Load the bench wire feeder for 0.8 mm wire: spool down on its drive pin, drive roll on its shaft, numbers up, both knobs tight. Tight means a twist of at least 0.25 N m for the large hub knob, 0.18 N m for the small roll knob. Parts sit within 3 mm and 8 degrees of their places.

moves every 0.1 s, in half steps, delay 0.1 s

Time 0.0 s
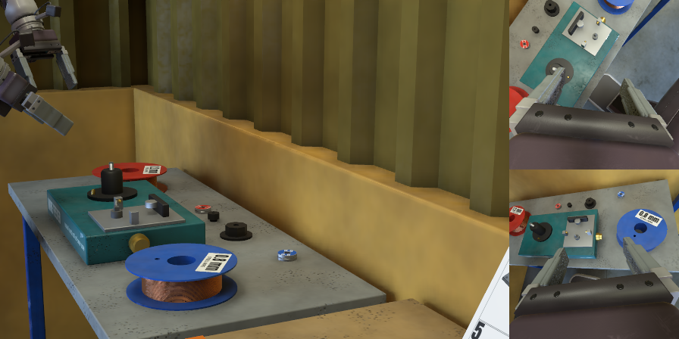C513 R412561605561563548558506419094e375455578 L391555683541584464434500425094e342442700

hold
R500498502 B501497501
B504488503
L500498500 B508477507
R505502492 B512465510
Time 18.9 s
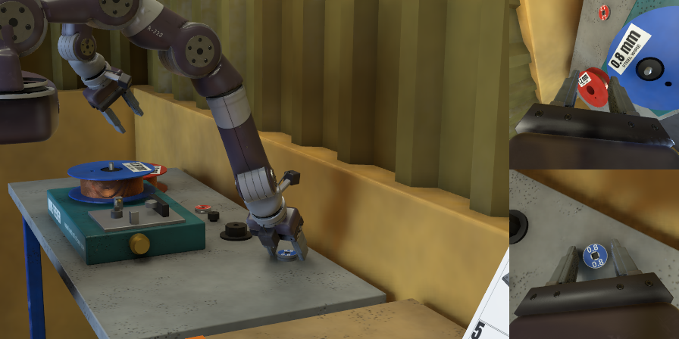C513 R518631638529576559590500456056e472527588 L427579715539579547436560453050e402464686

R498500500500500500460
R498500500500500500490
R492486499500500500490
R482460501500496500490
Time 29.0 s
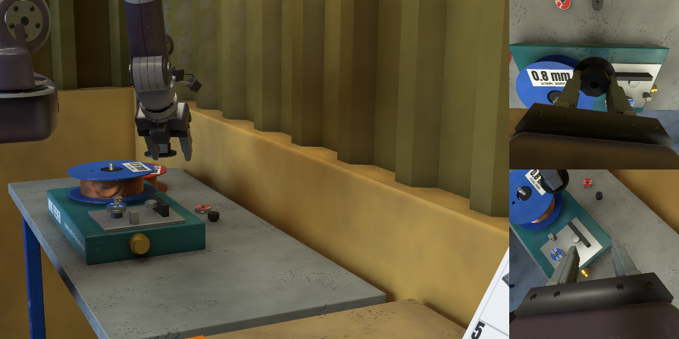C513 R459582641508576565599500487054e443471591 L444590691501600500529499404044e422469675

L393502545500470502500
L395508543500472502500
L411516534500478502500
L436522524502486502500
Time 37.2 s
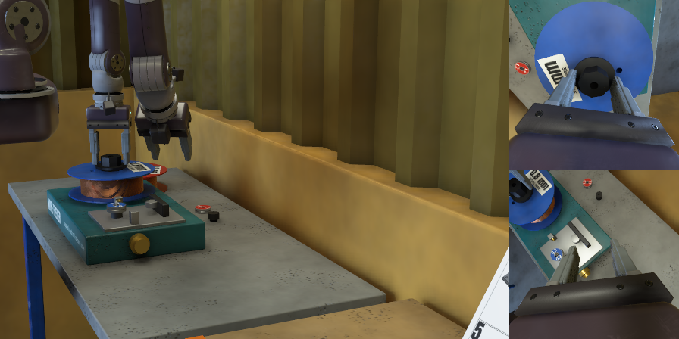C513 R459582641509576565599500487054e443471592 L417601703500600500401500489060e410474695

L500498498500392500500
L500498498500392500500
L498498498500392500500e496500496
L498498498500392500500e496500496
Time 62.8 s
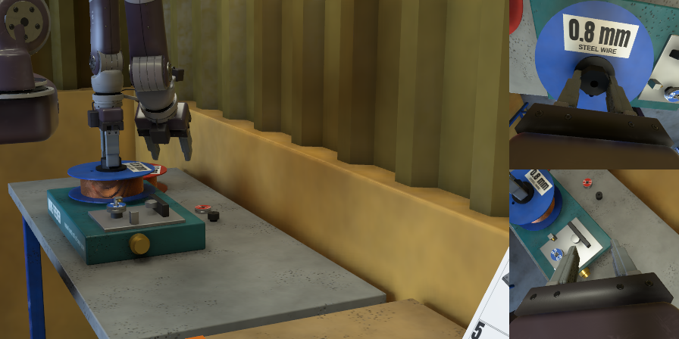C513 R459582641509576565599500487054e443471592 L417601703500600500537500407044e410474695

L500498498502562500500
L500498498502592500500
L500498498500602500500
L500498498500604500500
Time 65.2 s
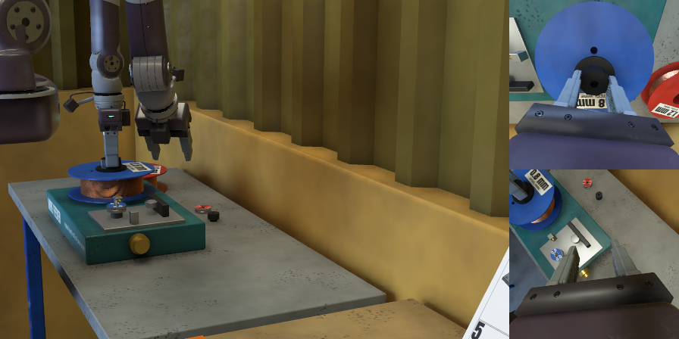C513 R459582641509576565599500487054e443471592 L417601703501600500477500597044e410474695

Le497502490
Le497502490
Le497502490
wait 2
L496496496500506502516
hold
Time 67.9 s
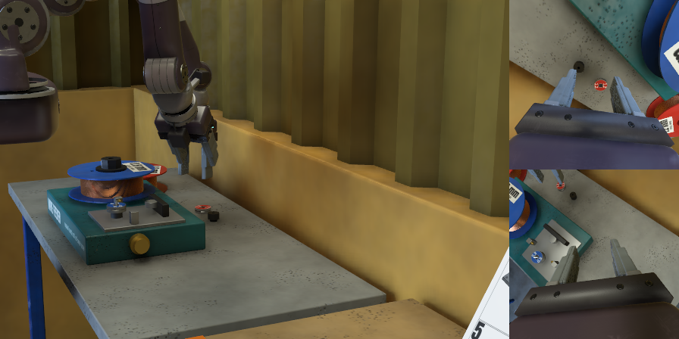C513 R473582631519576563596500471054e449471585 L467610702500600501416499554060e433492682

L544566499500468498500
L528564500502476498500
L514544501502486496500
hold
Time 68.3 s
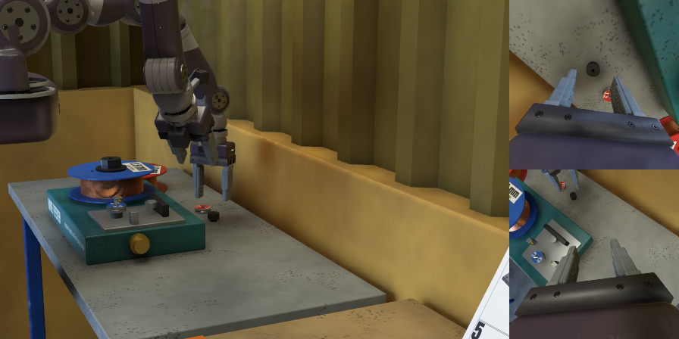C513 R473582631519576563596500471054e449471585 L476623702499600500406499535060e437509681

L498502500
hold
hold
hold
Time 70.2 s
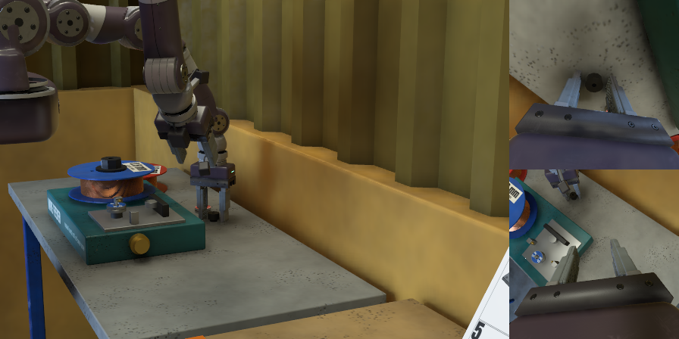C513 R473582631519576563596500471054e449471585 L476634701501600501406500534044e437522680

L498498498500500500460
L498498498500500500460
L498498498500500500471
hold
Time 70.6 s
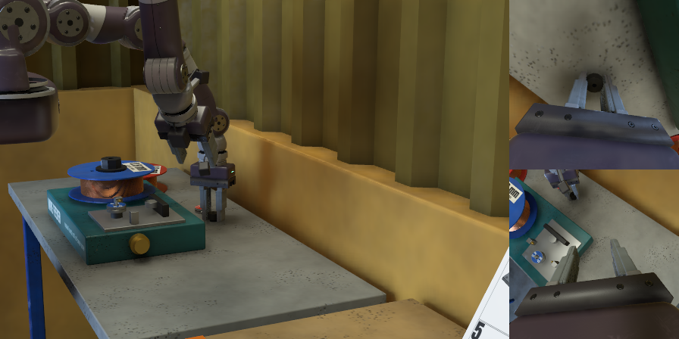C513 R473582631519576563596500471054e449471585 L476634701500600501406500534026e437522680

L498492498500498500500
L493466491500490500500
L483438483500480500500
L468418466500460500500
L453410451500440500500
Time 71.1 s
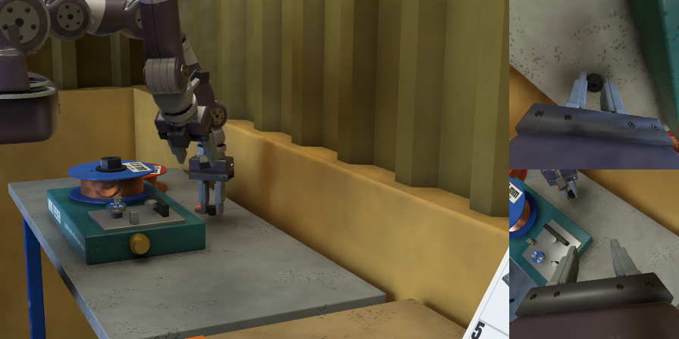C513 R473582631519576563596500471054e449471585 L475628700501600501404501527026e438514680

L446410440498430502500
L440414436498430502500
L439422432498430502500
L435428429498430502500
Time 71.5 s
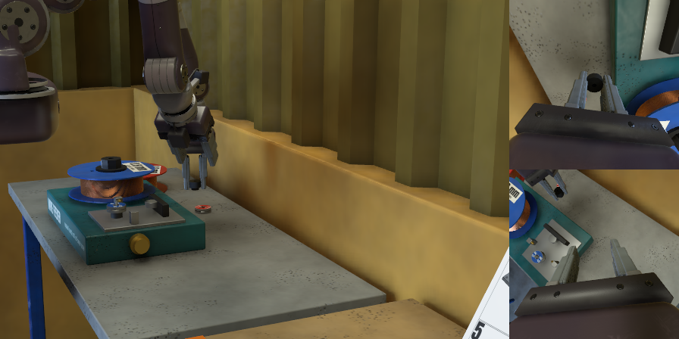C513 R473582631519576563596500471054e449471585 L466613691501600501401501488026e436490675

L429442423498428502500
L427456421498432500500
L438474436498446500500
L455490453498462502500
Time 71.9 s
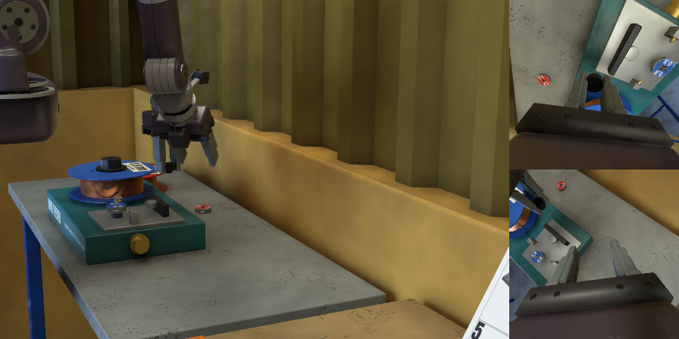C513 R473582631519576563596500471054e449471585 L451598674501600501422502437026e432474667

L465498461498470502500
L468496466498472500500
L466496464500470500500
L459500455500464500500
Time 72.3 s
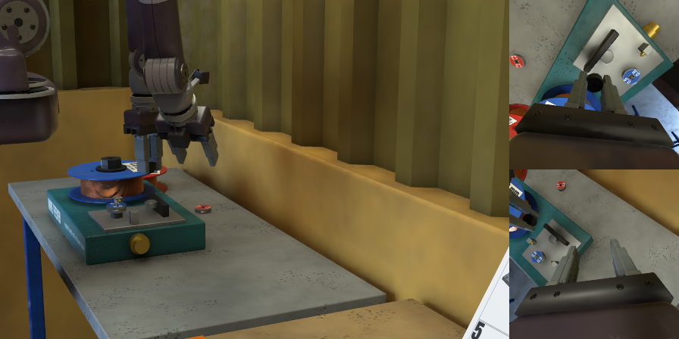C513 R473582631519576563596500471054e449471585 L443597666501600500440501420026e431470662

L451504448500460500500
L448506446500458500500
L451516448500462500500
L457524455500470500500
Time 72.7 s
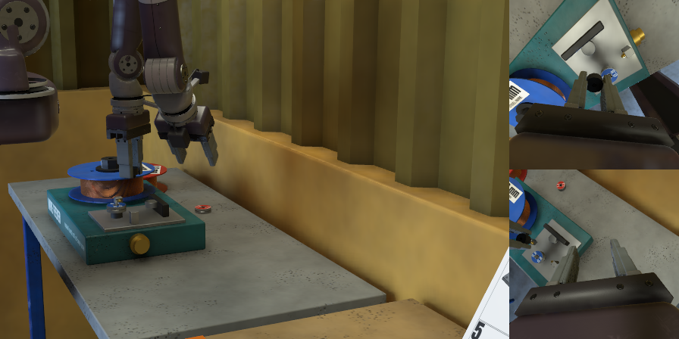C513 R473582631519576563596500471054e449471585 L434598656501600501464501407026e432470655

L472520472498482500500
Le379510480
Le373500485
Le373498485
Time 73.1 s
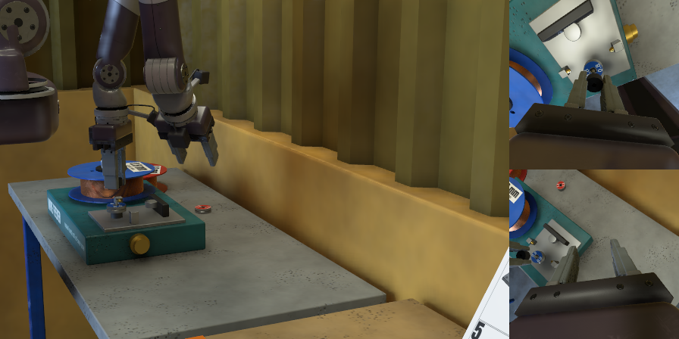C513 R473582630519576563596500471054e449471585 L428602650501600501479501402026e435475651

Le373500483
Le373500483
Le373500483
Le373500483
Le373500483
L498498498
L498496498
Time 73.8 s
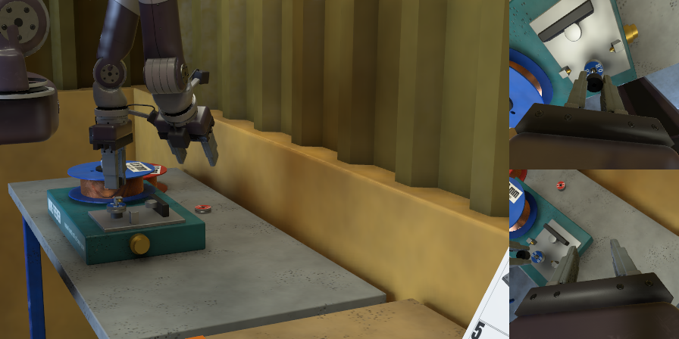C513 R473582631519576563596500471054e449471585 L428602650501600500478501402026e435475651

Le373498483
Le373500483
Le373502483
Le373502483
Le373502483
Le373502483
Le373500483
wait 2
L498512502
L496526504
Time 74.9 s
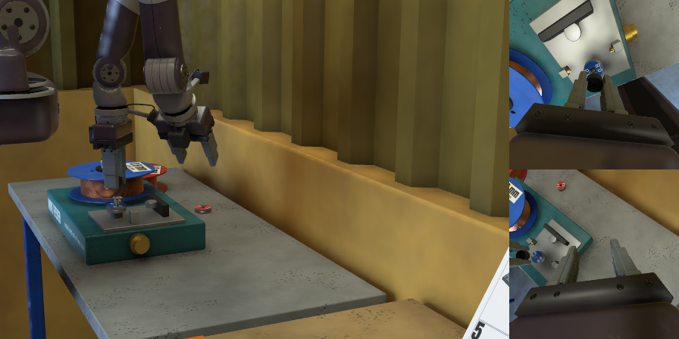C513 R473582631519576563596500471054e449471585 L428602650501600500478501402026e435474651

L498530504
L498526502
hold
L498504500
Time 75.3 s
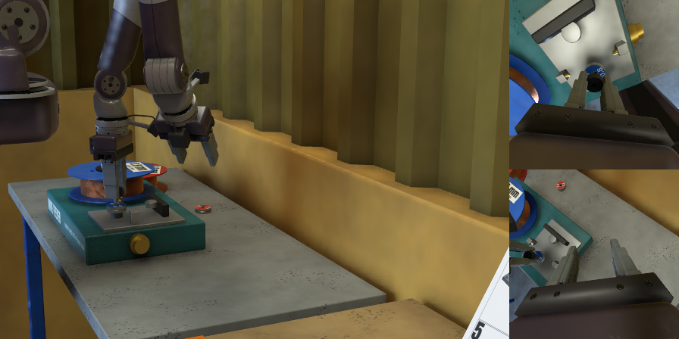C513 R473582631519576563596500471054e449471585 L428607650500600500478500402026e438480652

hold
hold
L498500498
L498502498
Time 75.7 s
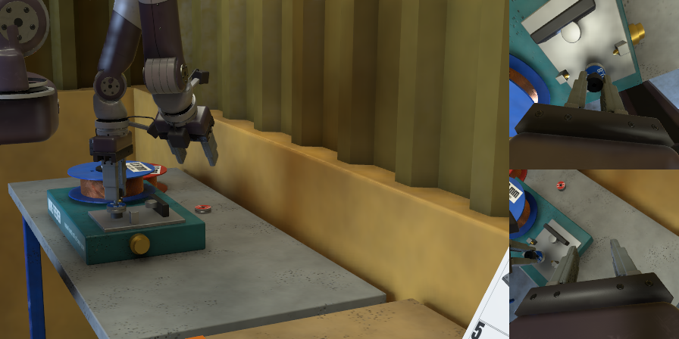C513 R473582631519576563596500471054e449471585 L428608650501600500478501402026e438481652

L498508498
L498514500500508500500
L498512500500544500500
L498504500500584500500
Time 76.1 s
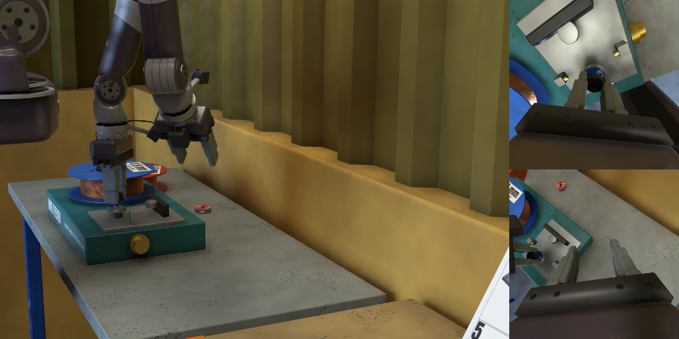C513 R473582631519576563596500471054e449471585 L428610650500600500473500404026e439483652

L498502500502608500500
L498502498502614500500
L498502498502612500500
L498502498502612500500
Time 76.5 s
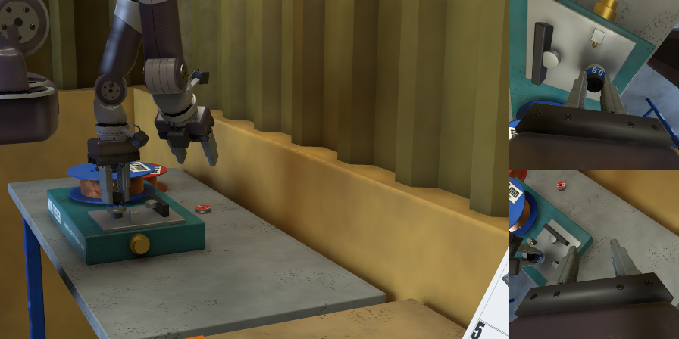C513 R473582631519576563596500471054e449471585 L428610650500600500415501448026e439484652

L496502498502614500500
L496502498502614500500
L496502498502612500500
L496502498502612500500
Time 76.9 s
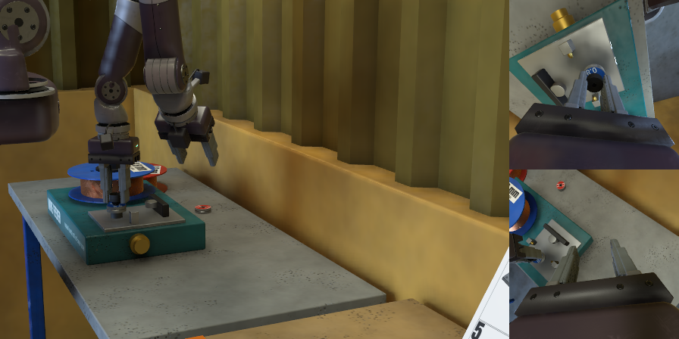C513 R473582631519576563596500471054e449471585 L428610650501600500403500525026e438484652

L494502498502614500500
L494502498502614502500
L494502498502612502500
L494502498502612502500
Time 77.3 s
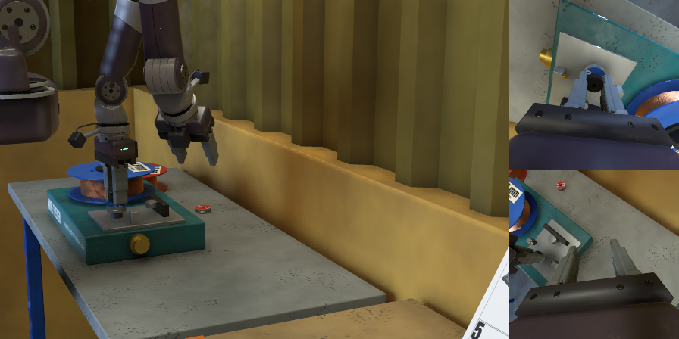C513 R473582631519576563596500471054e449471585 L428610650501600500451500587026e438484652

L494502500502614502500
Re498500500 L494502500502614502500e508504499
L494502500502612500500
L494500500502612500500
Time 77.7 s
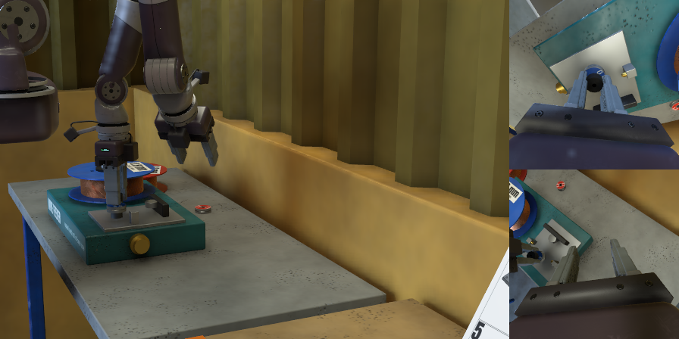C513 R473581630519576563596500471054e449471585 L428610650501600500529500596026e438484652

L494500502502614500500
L494500502502614500500
L494500502504612500500
L494500502504612500500
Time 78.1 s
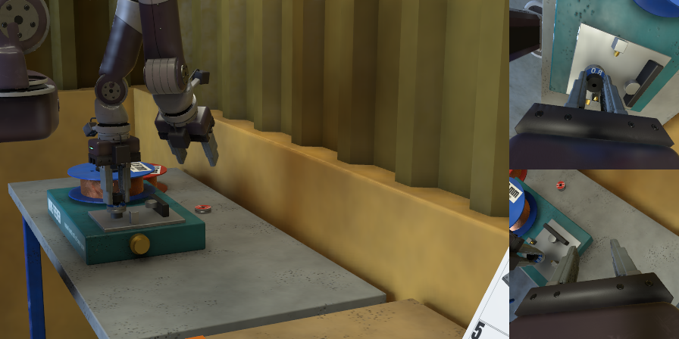C513 R473582630519576563596500471054e449471585 L428610650500600500589500545026e439484653

L496500502502612500500
L496500502502612500500
L496500502502614500500
L496500502502614500500
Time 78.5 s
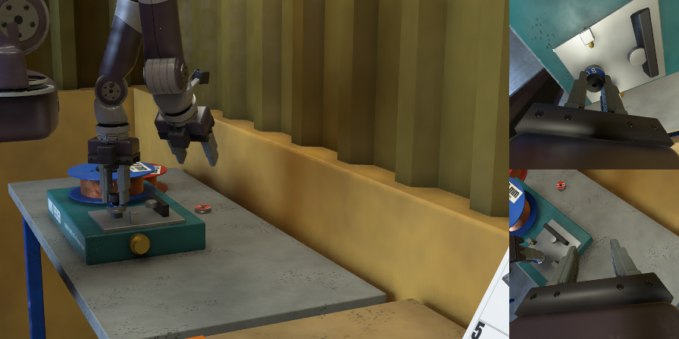C513 R473582630519576563596500471054e449471585 L428610650500600500594500467026e439484652

L498500502502612500500
L498500502502604500500
L498500502502568500500
hold
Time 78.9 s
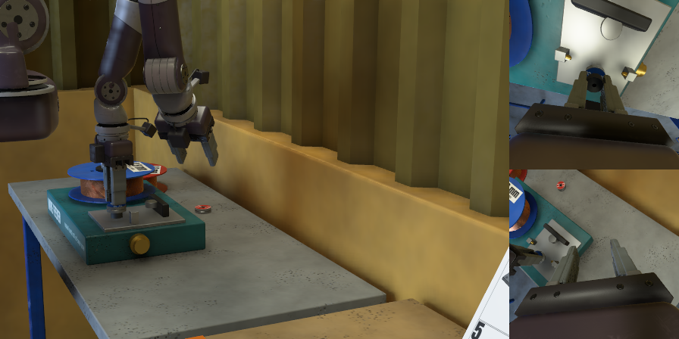C513 R473582631519576563596500471054e449471585 L428610650500600500546500411026e438484652

hold
hold
L498500502500500500514
hold
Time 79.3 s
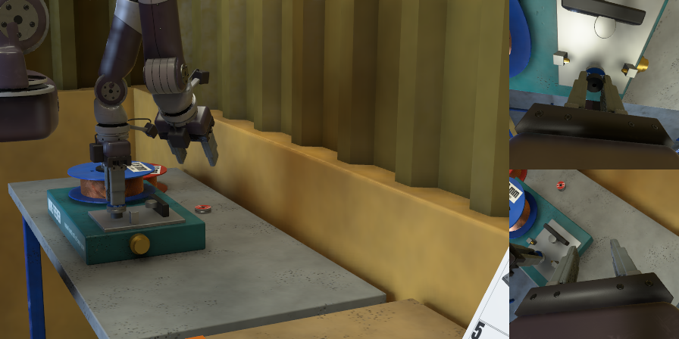C513 R473582631519576563596500471054e449471585 L428610650500600500542500409029e438484652

hold
hold
L498498498502476498500
L498498498502432498500
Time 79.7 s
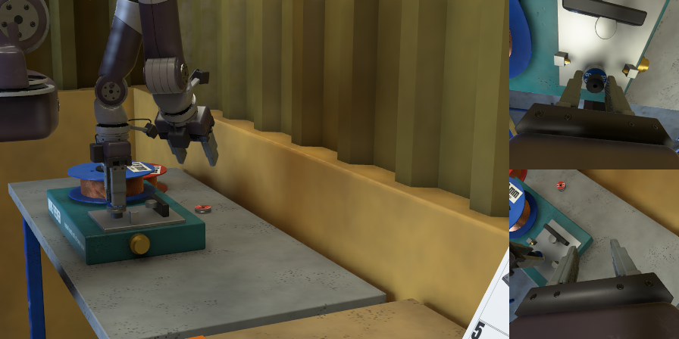C513 R473582631519576563596500471054e449471585 L428611650500600500541500409040e438484652

L498498498500400500500
L498500500498390500500
L498500500500388500500
L498498500500388500500
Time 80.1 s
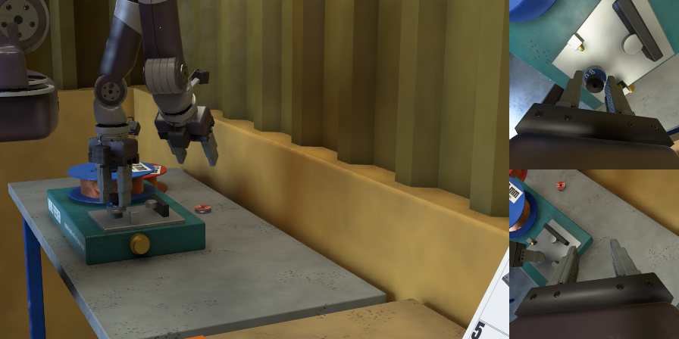C513 R473582631519576563596500471054e449471585 L428611650500600500591500458040e438484652

L500498500500388498500
L500498500500388498500
L498498498500388500500
L498498498500388500500
